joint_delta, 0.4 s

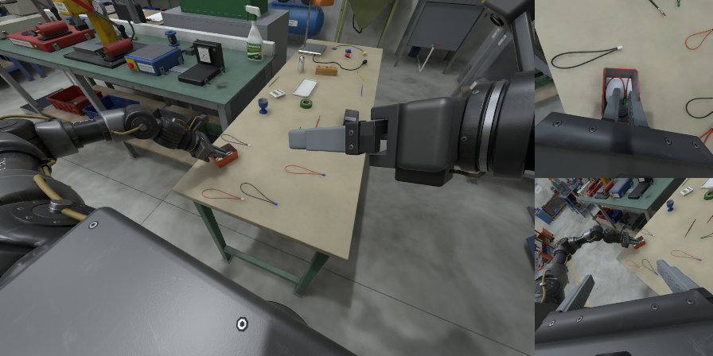R joints 119 21 -63 142 -61 -8 -3, 334 53 400, 28 81 -52, 83 -47 -29, 110. L joints 40 78 -54 109 -38 -5 -103, 526 433 35, 58 -37 -73, -54 -84 0, 15. Torso joints 687. Camera 118 35 557, 56 29 -77, 46 -89 0

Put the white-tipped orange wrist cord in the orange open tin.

L522555524559465527539503
